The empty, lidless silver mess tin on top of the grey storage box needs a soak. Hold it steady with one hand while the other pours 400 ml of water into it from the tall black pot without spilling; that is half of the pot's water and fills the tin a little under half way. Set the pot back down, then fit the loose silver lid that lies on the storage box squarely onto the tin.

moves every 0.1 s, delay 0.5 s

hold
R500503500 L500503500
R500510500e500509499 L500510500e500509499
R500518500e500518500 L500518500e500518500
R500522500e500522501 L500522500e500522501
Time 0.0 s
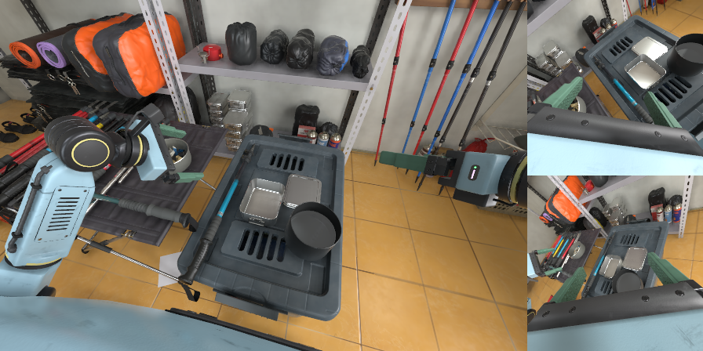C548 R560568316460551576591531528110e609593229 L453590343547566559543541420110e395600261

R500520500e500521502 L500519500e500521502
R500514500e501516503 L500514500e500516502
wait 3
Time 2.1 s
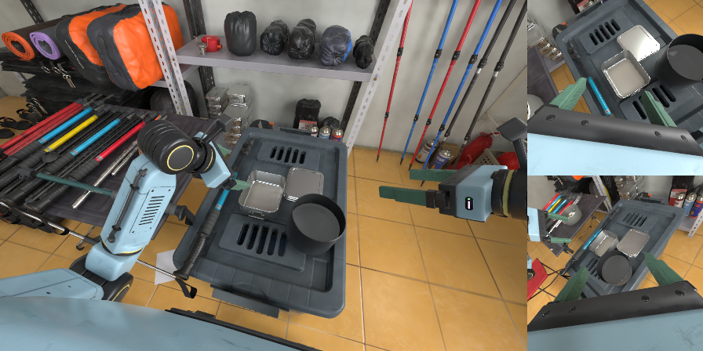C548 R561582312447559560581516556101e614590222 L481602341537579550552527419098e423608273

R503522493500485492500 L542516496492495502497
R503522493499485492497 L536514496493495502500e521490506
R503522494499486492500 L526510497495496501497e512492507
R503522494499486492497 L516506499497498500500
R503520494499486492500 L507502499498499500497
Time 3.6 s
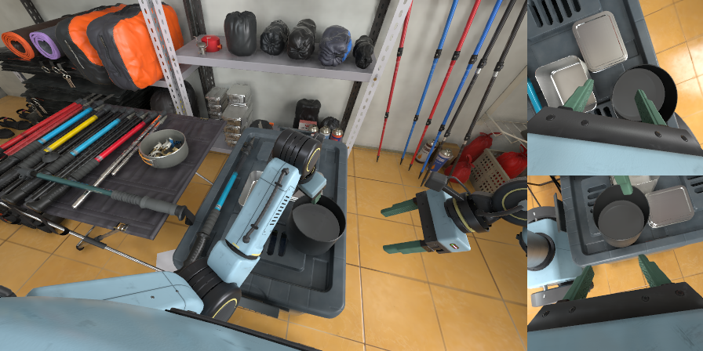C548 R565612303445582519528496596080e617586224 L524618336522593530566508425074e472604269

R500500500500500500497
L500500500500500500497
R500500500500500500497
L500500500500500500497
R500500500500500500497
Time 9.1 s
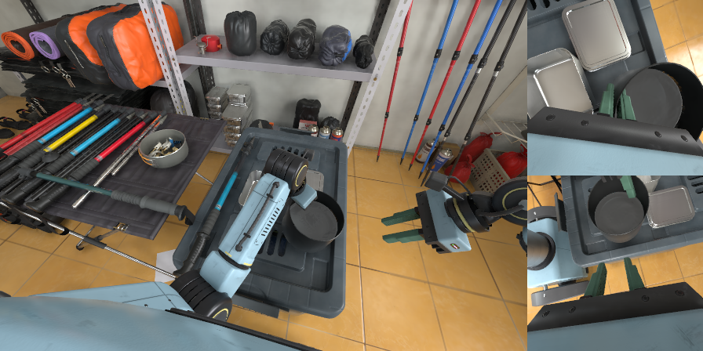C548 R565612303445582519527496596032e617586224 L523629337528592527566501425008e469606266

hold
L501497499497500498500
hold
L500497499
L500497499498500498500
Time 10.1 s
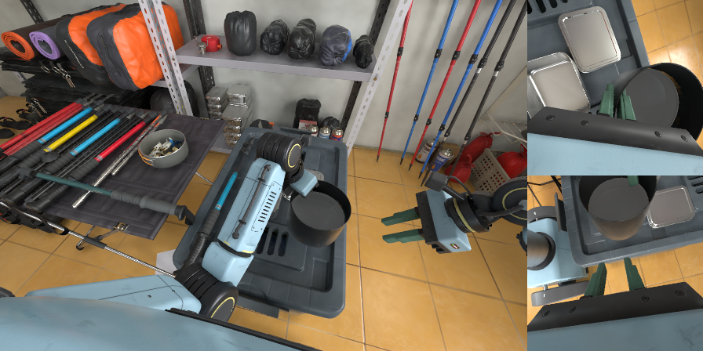C548 R565612303445582519527496596032e617586224 L524622337536591520566491425008e470605268

L476495515499494498500
L469496518499493498500
R498500501 L464496521499492499500e484502509
R493501503 L462495522500491499500e483502510
R485503506 L461495523500490499500e485501510
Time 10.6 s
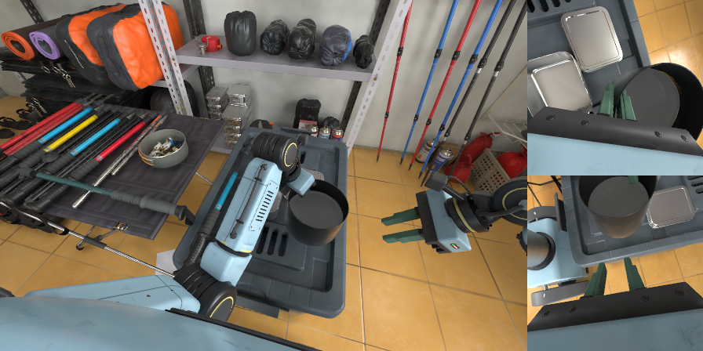C548 R565612303445582519527496596032e617586224 L521621339536591521567490427008e469605269

R475506510 L461495524499491499500e486500511
R467508514 L461495524499491498500e488498511
R462509515 L461495523500491498500e497497507
R459509516500501499500 L461495523500491499500e498496508
R458509517 L461495523499490499500e499495511
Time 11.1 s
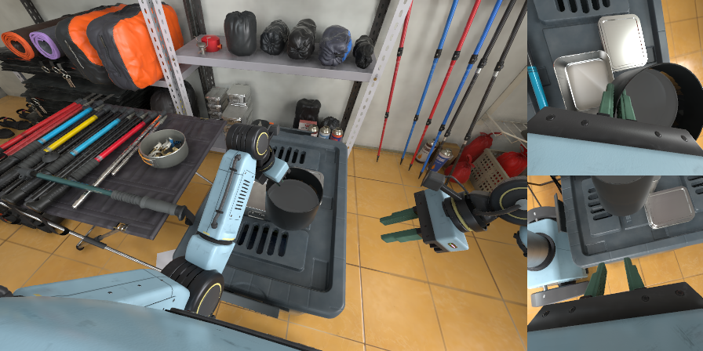C548 R563612304445582519528496596032e615587226 L503621349533590528577491437008e461606273

R459509517 L460495523499490498500e499494511
R459509516 L463495522500491498500e495495512
R459509516 L467495519500493499500e494495511
R459509517 L473495516500494499500e500494510
R460509516 L482495511499496498500e504494507
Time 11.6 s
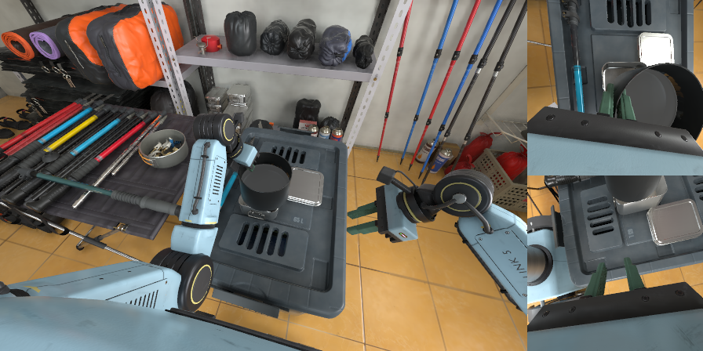C548 R546617311446582519528497596032e606593236 L484620361528590534586492450008e458605278

R459509516 L488497506499497498500
R461509515 L494497503
R464508514 L498496501499499498500
R472506511
R482503508 L500497498499500497500
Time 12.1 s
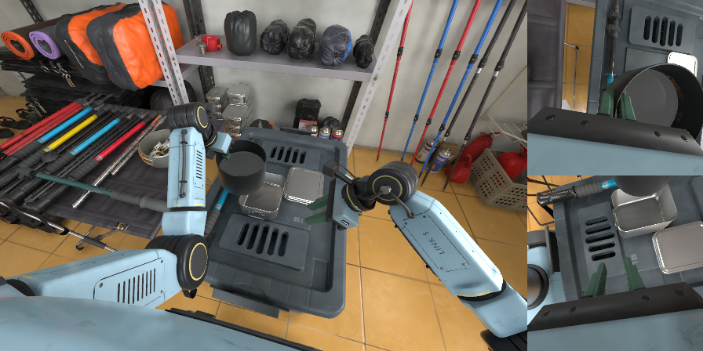C548 R522622321446582519528497596032e587599252 L464619373522589539593493464008e457601285

R491502504 L500497499
L501497499500500498500
R500500500 L501497499500500498500
hold
hold
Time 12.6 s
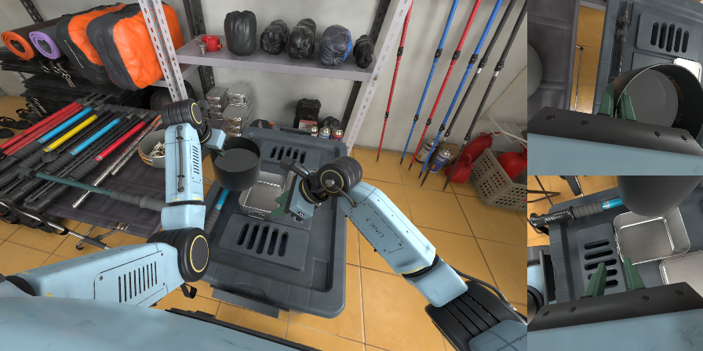C548 R503627328446582519528497596032e574598260 L462619375521589540594493466008e457601286

R498503501e495502498
R496507503
R493514506500499500500 L500496499500500499500
R491519509 L500495499500500500500
R491521509501498500500 L500494500500500501500
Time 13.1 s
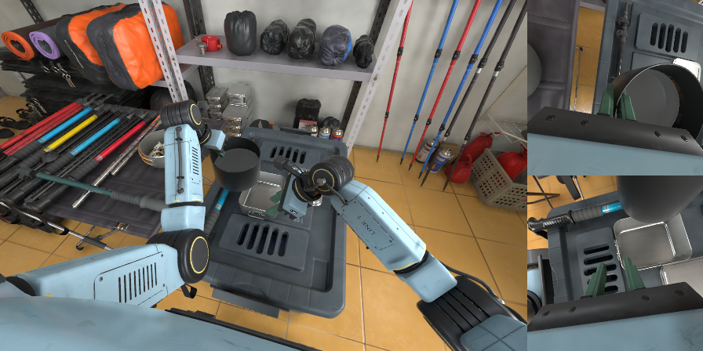C548 R502627329446582519529497596032e574598260 L462619375522589540594493466008e457601285

R493521507 L499493500501500501500
R497519504 L499493500502500502500
R498517501500500500500 L499493499501500502500
R500514500 L500493499501500502500
R500511500500500500497 L499493500501500502500
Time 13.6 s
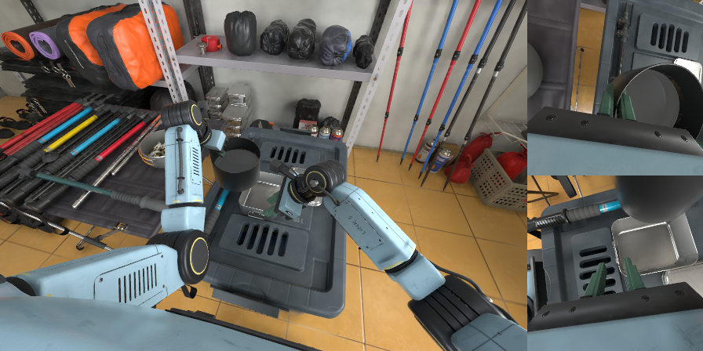C548 R499633332446582518528497596032e570599261 L462619375520589541594494466008e457601285

L500494499501500502500
R500501500500500500497 L500494499501500502500
L500493499501500502500
R500500500500500500497 L500493500502500502500
L500494499502500502500
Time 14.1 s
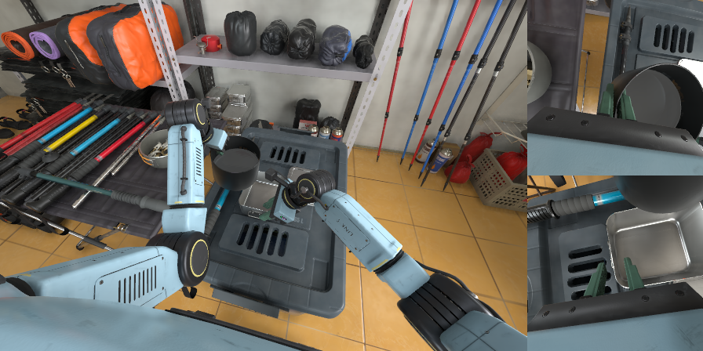C548 R497643334445582518526497596032e566599261 L461616375514589544594502466008e457601284

R500499500500500500497 L500494499501500502500
L500493499501500502500
R500499500500500500497 L500492499501500502500
R500500499 L500493499501500502500
R500500499500500500497 L501494499501500502500e506500498
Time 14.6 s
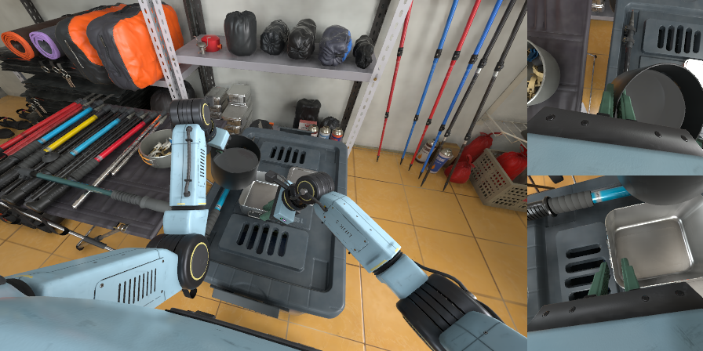C548 R497645334445582518526497597023e566599261 L461614375506587548593512466008e457602283

L501495499501500501500e509500497
R501500500500500500497 L501495499501500500500e509499497
Le506499499
R500500500500500500497 L500496499499500499500
R500500500 L500497499
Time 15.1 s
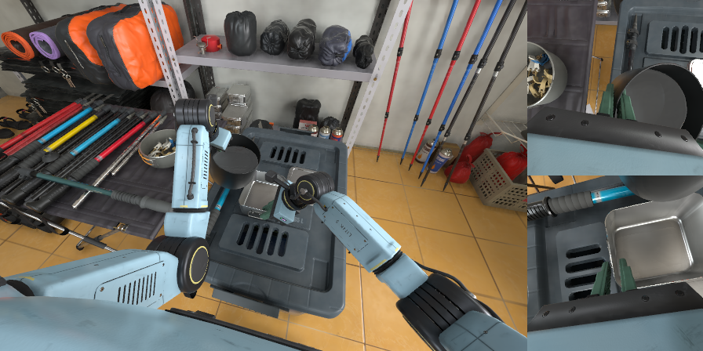C548 R497644334445582518526497597017e566599261 L461613375501586551592519466008e457602283

hold
hold
R500500500500500500497
R500500500500500500507
hold
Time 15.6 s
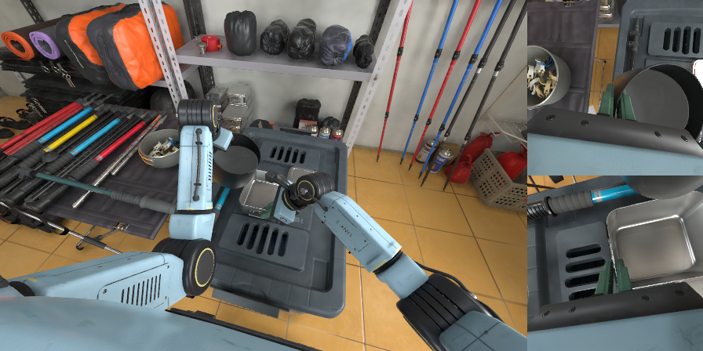C548 R497644334445582517526497597008e566599261 L461611375497585552591523467008e460602282

hold
hold
hold
hold
hold
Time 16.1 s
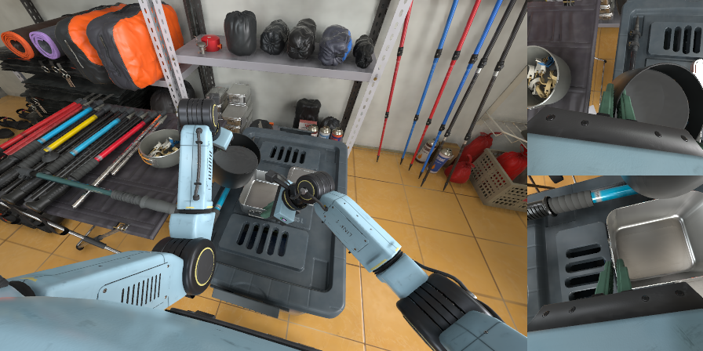C548 R497644334445582517526497597008e566599261 L461611375497585552591523467008e460602282

L500494498498496502500
L499491496497493506500
L501490497499495508500
L501492498502498508500
L501494498503500506500
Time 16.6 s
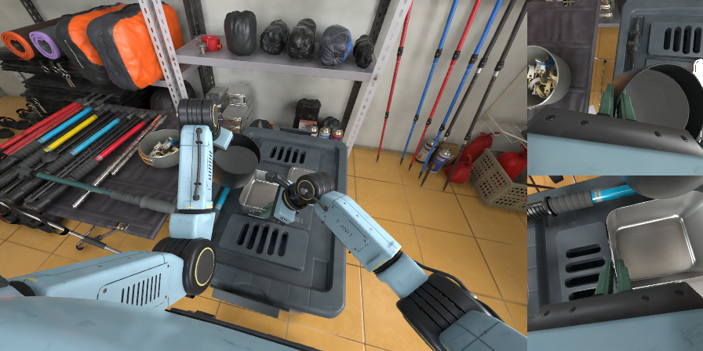C548 R497644334445582517526497597008e566599261 L461611375497585552591523467008e460602282

L501496498502500503500
L501498499501500502500
L502498499501500503500
L502498498502500503500
L502499498502500503500
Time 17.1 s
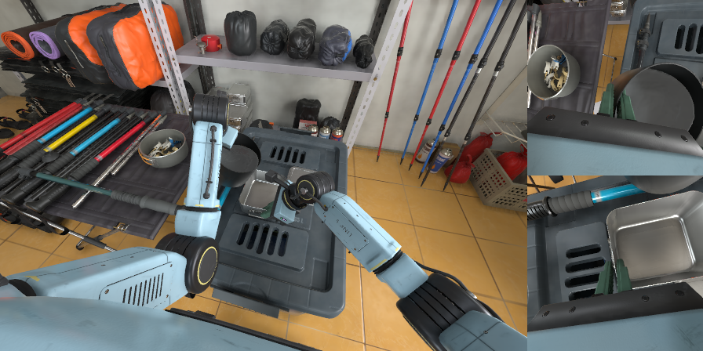C548 R497644334445582517526497597008e566599261 L461609375483584552590535473008e461601283

L501499499501500502500
L501499499500500501500
L502498499500500501500
L502497499501500501500
L501497499501500501500
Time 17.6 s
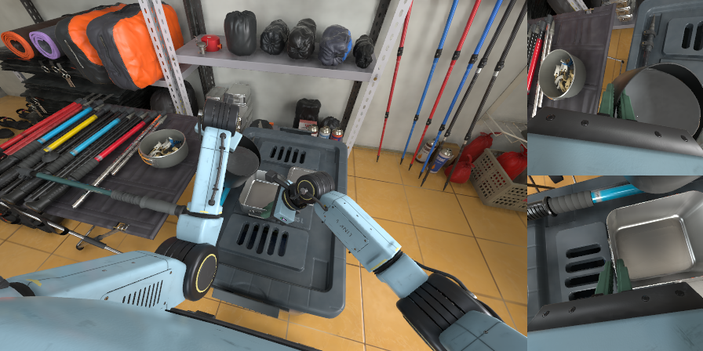C548 R497644334445582517526497597008e566599261 L461609374475579556586545475008e461603280

L501498498500500501500
L502498498500500501500
L502497499501500501500
L502497499501500501500
L501498498501500501500
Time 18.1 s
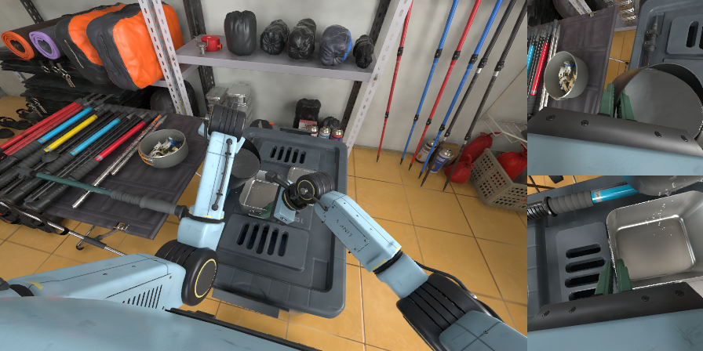C548 R497644334445582517526497597008e566599261 L461609374471576558583550476008e461603279

L501498498501500501500
L501497499501500502500
L502497499500500502500
L502498499500500501500
L502497499501500501500
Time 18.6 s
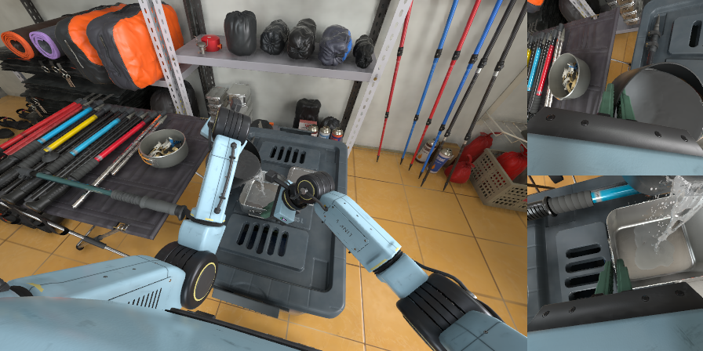C548 R497644334445582517526497597008e566599261 L462609374467574559581554477008e461604279

L502497498501500502500
L502497498501500502500
L501498499501500502500
L501498499501500501500
L502497499501500501500
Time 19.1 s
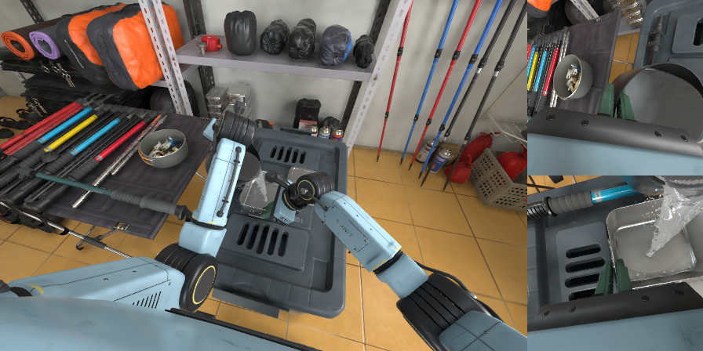C548 R497644334445582517526497597008e566599261 L462609374464571561578559479008e460604277

L502497498501500502500
L502498498501500502500
L502498498501500502500
L502497499501500502500e496500500
L502497499501500502500
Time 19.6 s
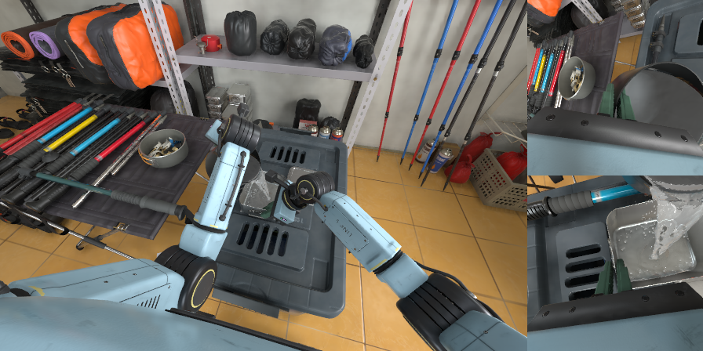C548 R497644334445582517526497597008e566599261 L463609373460567562575563480007e460605277

L502497499501500502500
L502498498501500502500
L502498498501500503500
L502497498501500503500
L502497499501500502500
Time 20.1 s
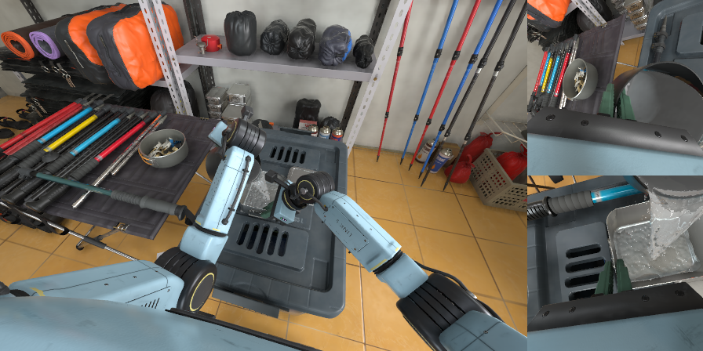C548 R497644334445582517526497597008e566599261 L463609373457563564572567482007e459605276

L502497499501500502500
L503497499501500503500
L503497498501500503500
L502497498502500502500
L502498498502500502500
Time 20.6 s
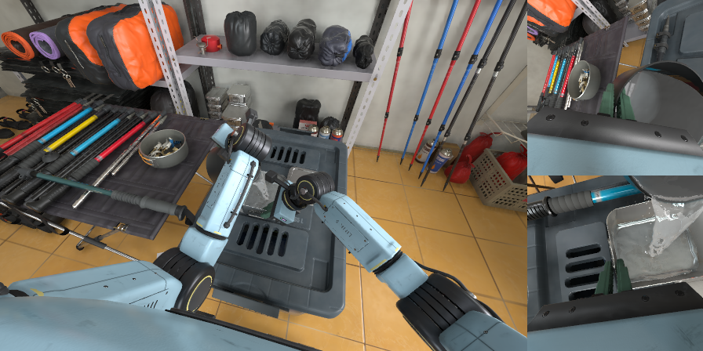C548 R497644334445582517526497597008e566599261 L464608373453559566567572484007e459606276

L502497499501500502500
L503497499501500502500
L503497499501500502500
L503498498501500503500
L503498498501500503500
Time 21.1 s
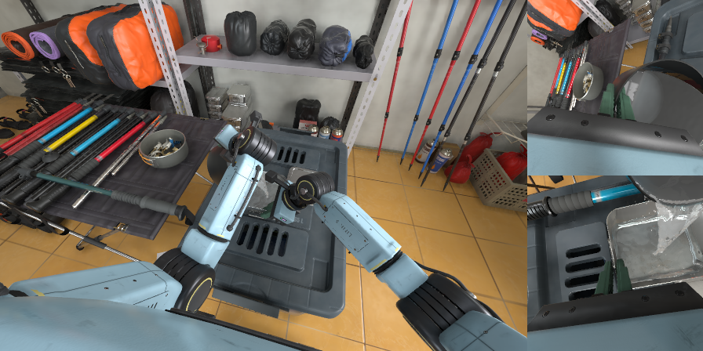C548 R497644334445582517526497597009e566599261 L465608372449554567563576486007e459606275

L502498498501500502500
L502497499501500502500
L502498499501500501500
hold
hold
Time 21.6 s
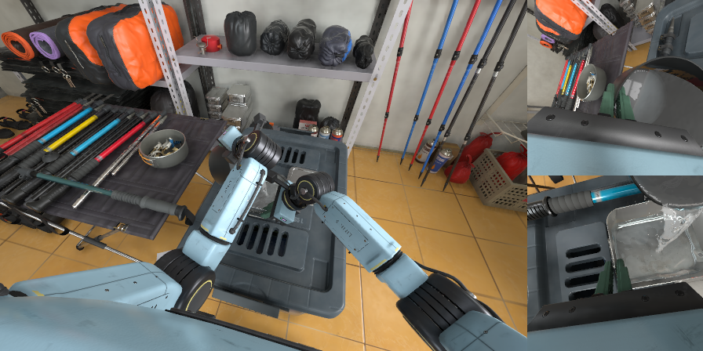C548 R497644334445582517526497597009e566599261 L467607372447550568559580488006e459606275

hold
hold
hold
L497500501499500496500
L495501502497500492500
